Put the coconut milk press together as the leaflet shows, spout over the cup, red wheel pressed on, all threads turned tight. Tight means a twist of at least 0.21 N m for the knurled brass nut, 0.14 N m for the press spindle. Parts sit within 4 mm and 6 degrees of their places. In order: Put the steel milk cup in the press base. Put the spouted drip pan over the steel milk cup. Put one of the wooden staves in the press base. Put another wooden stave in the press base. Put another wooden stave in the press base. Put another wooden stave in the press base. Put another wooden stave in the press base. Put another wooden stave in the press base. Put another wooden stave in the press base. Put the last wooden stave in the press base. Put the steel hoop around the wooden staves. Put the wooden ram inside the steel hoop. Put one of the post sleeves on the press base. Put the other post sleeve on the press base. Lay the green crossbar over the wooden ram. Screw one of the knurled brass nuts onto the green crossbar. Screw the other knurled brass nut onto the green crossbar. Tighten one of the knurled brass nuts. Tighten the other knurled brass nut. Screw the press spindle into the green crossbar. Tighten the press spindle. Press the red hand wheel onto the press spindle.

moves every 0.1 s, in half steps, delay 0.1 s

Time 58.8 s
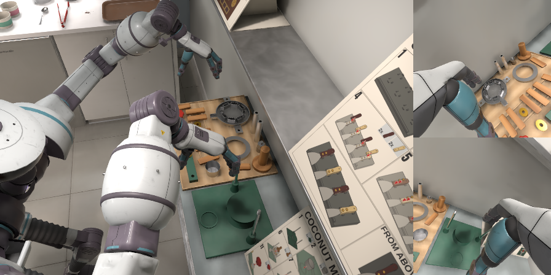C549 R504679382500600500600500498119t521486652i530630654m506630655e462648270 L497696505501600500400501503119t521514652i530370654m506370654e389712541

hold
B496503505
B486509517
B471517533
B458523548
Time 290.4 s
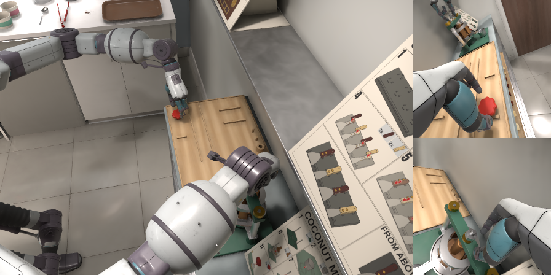C549 R542698380500600501567499574019t522530653i523586655m509554592e444661283 L475739499502600498449502586040t521483653i521401655m509445593e356696552

R487500524
R472500508
R466500513e493494486
R473500529t506503501e500492500
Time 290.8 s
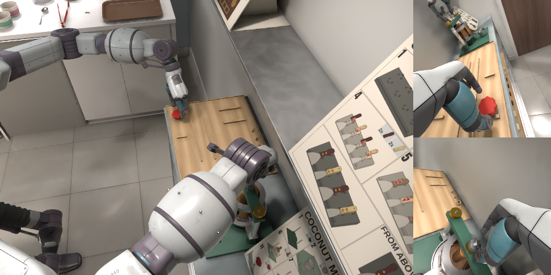C549 R540698386500600501568499574022t517528653i523586655m509554592e445661285 L475740499502600498449502586040t521483653i521401655m509445593e356696552

R487500540t507504501
R485500531t507507500
R463502508t505511499
R455500474t502509499
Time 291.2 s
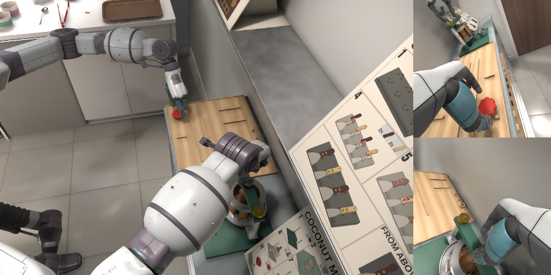C549 R536699392500600501567499574024t523526654i523586655m509554592e445660286 L475739499502600498449502586040t521483653i521401655m509445593e356696552

R461498444t499501499
R485496446500500500500t497498500
R512500474t497497500e495496493
R532504493t498498500e508494512
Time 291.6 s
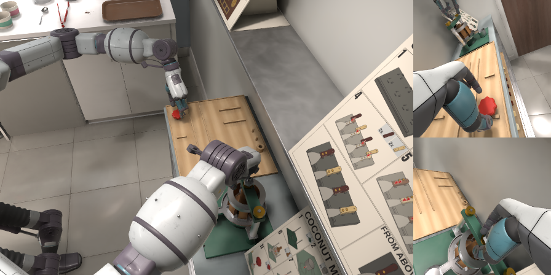C549 R529698384501600501567498574019t524532653i523588655m509554592e440661277 L475739499502600498449502586040t521483653i521401655m509445593e356696552

R538504486i499497499
R527504471
R511500461i499496499
R515498469i499494499
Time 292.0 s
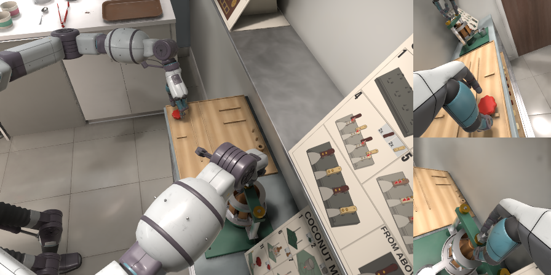C549 R535699382501600501567499574021t522530653i523590655m509554592e441661278 L475740500502600498449503586040t521483653i521401655m509445593e356697552

R536498494i500491499
R549500527i500492499
R541504556i500499500e531494556
R515504552i500502500
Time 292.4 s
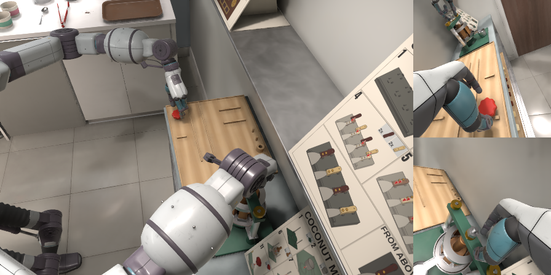C549 R540698380501600501567499574018t522530653i523584654m509554592e443661282 L475739499502600498449502586040t521483653i521401655m509445593e356697552

R487498524i500503501
R468496505
R464498513
R473500529t506503500
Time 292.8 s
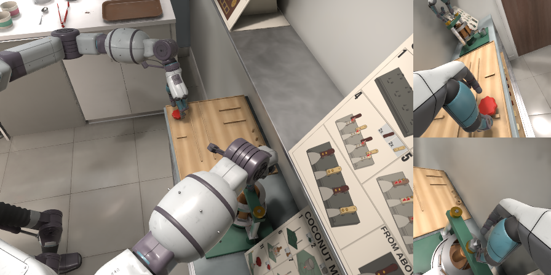C549 R540699386500600500567499574022t517528653i523586655m509554592e445660285 L475740499502600498449502586040t521483653i521401655m509445593e356696552

R489500541
R485500531t506506500
R463500510t504510499e488494479
R452500475t502509499e474494453
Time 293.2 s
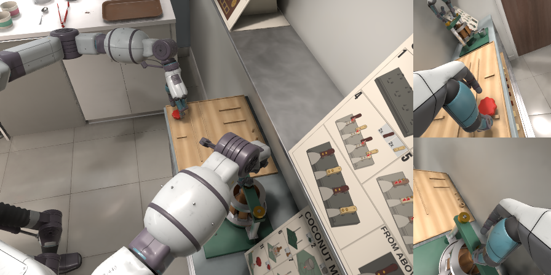C549 R536699391501600500567499574025t523525654i523586655m509554592e445661286 L475739499502600498449502586040t521483653i521401655m509445593e356696552

R461498446t499502500e466500443
R487498446t497498500e474504459
R514502472e494502490
R530504492
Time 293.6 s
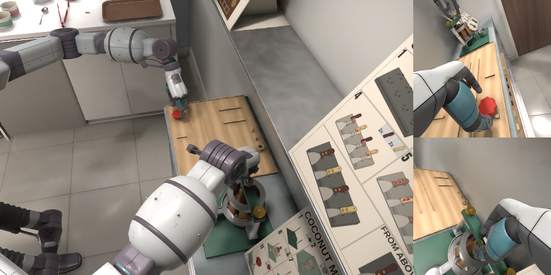C549 R529699384501600501567498574018t523532653i523587655m509554592e440660277 L475739499502600498449503586040t521483653i521401655m509445593e356696552

R538504486i498498499
R529504470i498498499
R511502459i499497499
R513500470i500495499
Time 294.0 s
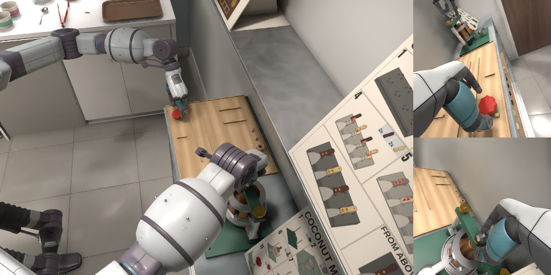C549 R535699382501600501567499574021t522530653i522590655m509554592e441661278 L475740500502600498449503586040t521483653i521401655m509445593e356697552

R536498496i500492499
R549500527i500493499
R541502554i500499500e534492559
R515504552i500502500
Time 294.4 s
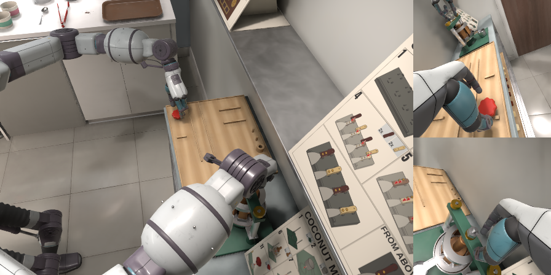C549 R541699380501600501567499574018t521530653i523584654m509554592e443661282 L475739499502600498449502586040t521483653i521401655m509445593e356696552

R486498526
R468496507
R462498512t505502500
R473500529t507502500
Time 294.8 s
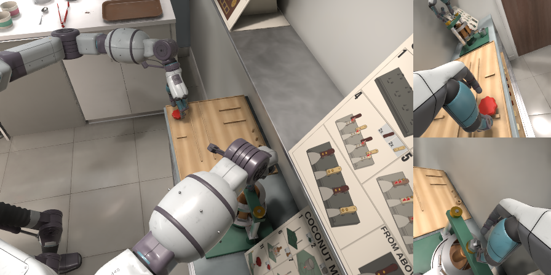C549 R541699386500600500567499574021t517528653i523586654m509554592e445660285 L475739499502600498449502586040t521483653i521401655m509445593e356697552

R489500541t507503500
R487500532t507506500
R463500508t504510499e488494479
R453500473t501509499e474496453
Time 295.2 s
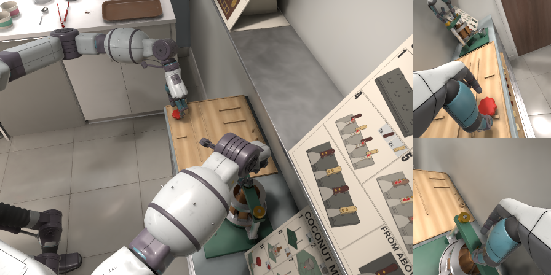C549 R536699392501600500567499574025t524525654i523586654m509554592e445661286 L475739499502600498449502586040t521483653i521401655m509445593e356697552

R461498444t498502500e464500441
R485500446t497498500
R514502474t497497500
R532504493i499498500
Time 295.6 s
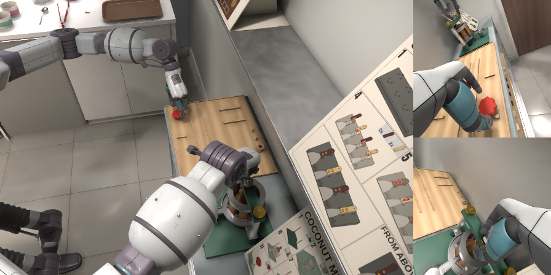C549 R529699384501600501567498574019t523532653i523588655m509554592e440660277 L475739499502600498449502586040t521483653i521401655m509445593e356696552

R538504486
R527502471i499497500
R509500461i499496500
R513500470
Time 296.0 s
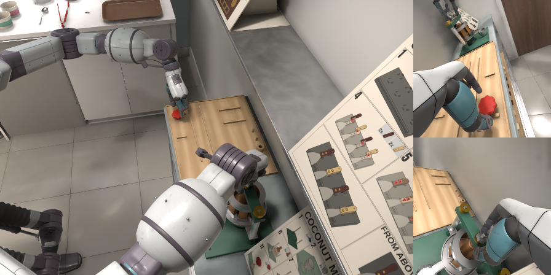C549 R535700382501600501567499574021t522530653i522589655m509554592e441661278 L475740500502600498449503586040t521483653i521401655m509445593e356696552

R536500494i501492499e514496521
R544502512i501492499
R530502513i500499499
Ri500502500
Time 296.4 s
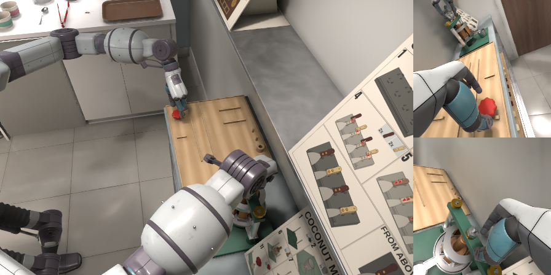C549 R540699379500600501567499574019t522530653i523584655m509554592e442661281 L475739499502600498449502586040t521483653i521401655m509445593e356697552

hold
hold
hold
hold
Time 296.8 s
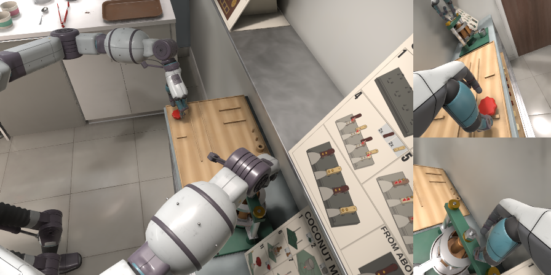C549 R541699379501600501567499574020t522530653i523586655m509554592e443661282 L475739499502600498449502586040t521483653i521401655m509445593e356697552

R501502504
hold
hold
hold
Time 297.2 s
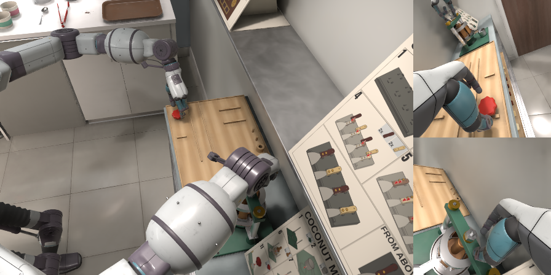C549 R542700380501600501567499574020t522530653i523586655m509554592e443661282 L475740500502600498449502586040t521483653i521401655m509445593e356697552

R508498526
R512500550
R496500544500498500500
R478502516
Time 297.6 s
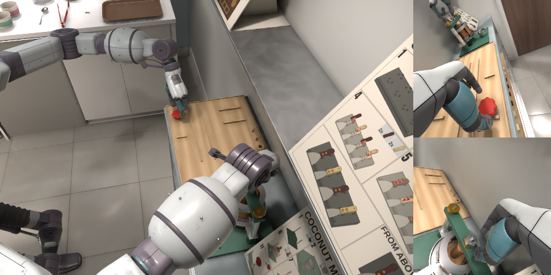C549 R543699384501600501567499574020t522530653i523586655m509554592e445661286 L475739499502600498449502586040t521483653i521401655m509445593e356697552

R468500507t504503500
R467500517
R480498535t507504500e503492507
R489500539t507506500
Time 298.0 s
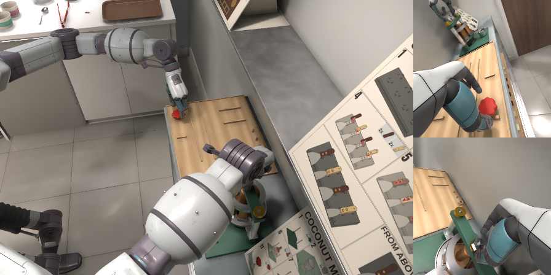C549 R538700387501600501567499574023t517526653i523586655m509554592e444661284 L475739499502600498449502586040t521483653i521401655m509445593e356697552

R477500522t506509500
R457504492t503511499
R456500457t500505499
R470498440t498499500
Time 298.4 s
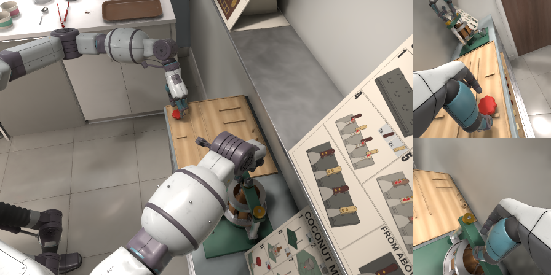C549 R533700391501600500567499574018t525532653i523586655m509554592e444660283 L475740500502600498449503586040t521483653i521401655m509445593e356696552

R499498457t497497500e483498474
R523502487e503496505
R537502492
R535504479t499499500
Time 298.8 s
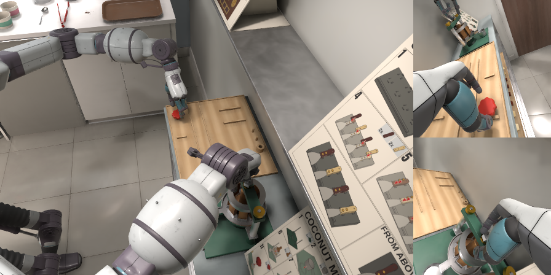C549 R530699384501600501566498575020t522531653i524588655m509554592e440660277 L474739499502600498449502586040t521483653i521401655m509445593e356696552

R520502466i498498499
R509500461i499496499
R525498481
R547500508i500491499
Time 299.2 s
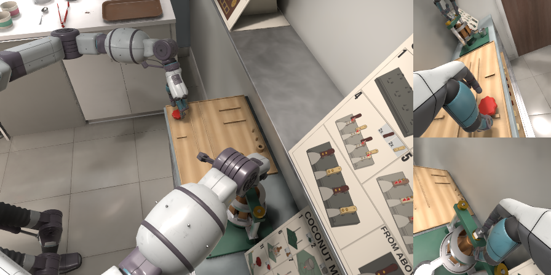C549 R535700379501600501567499574023t522530653i522592655m509554592e440661277 L475740499502600498449502586040t521483653i521401655m509445593e356696552

R548502543i500496500e531494554
R528504557i500500501
R499500541i500502500
R475496513
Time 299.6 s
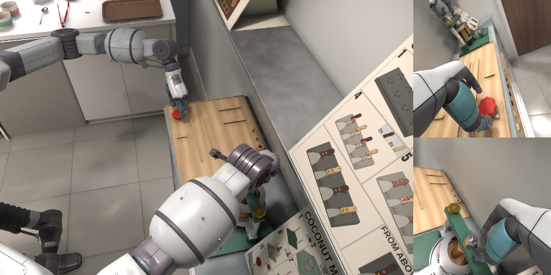C549 R543700385500600501567499574019t521530653i522585655m509554592e445661286 L475740500502600498449502586040t521483653i521401655m509445593e356697552

R464496506
R467496519t506503500
R482498535t507503500
R491500539t507505500
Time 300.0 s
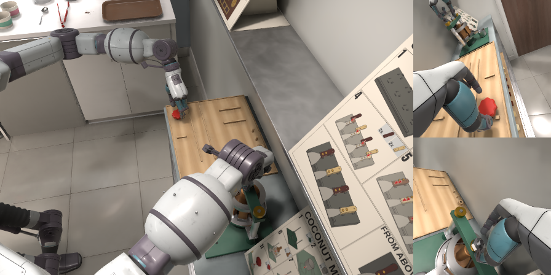C549 R538700387501600501567499574023t518527653i523586654m509554592e444661284 L475739499502600498449502586040t521483653i521401655m509445593e356697552

R475500521t506508499
R454502494t502511499e478494462
R456500459t500506499
R472498441t497500500
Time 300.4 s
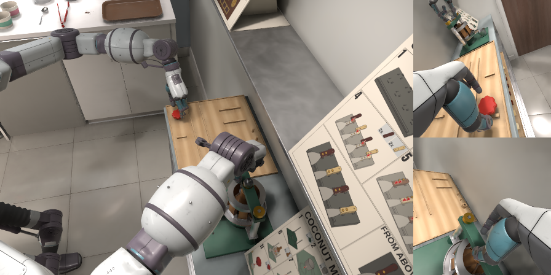C549 R532700391501600500567499574019t525531653i523586654m509554592e444660283 L475740500502600498449503586040t521483653i521401655m509445593e356696552

R501500457t497497500
R523502487
R537502490
R536502477
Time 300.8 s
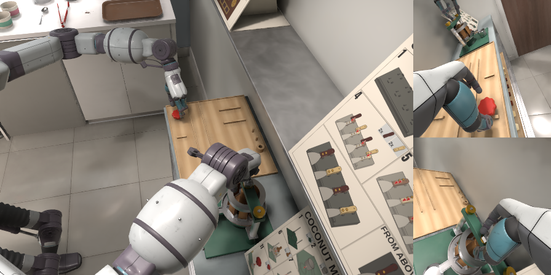C549 R530699384501600501566499575019t522530653i524586654m509554592e440661278 L474739499502600498449502586040t521483653i521401655m509445593e356696552

R527502461i497503501
R523502452i496504501
R546502461i494502500e503494505
R572506479e521492533
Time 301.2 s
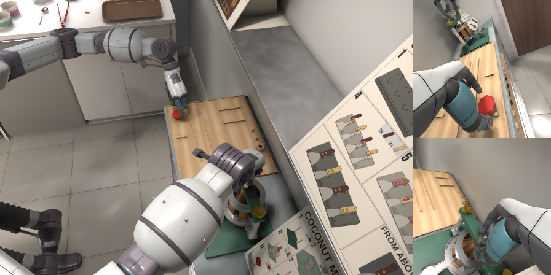C549 R532699383500600501564499577021t522530653i527589656m509554592e441662278 L474739501502600498449503586040t521483653i521401655m509445593e355696552

R568508515i495493498e528494549
R534506552i499497499e526496549
R496494546i500498500
R471494520
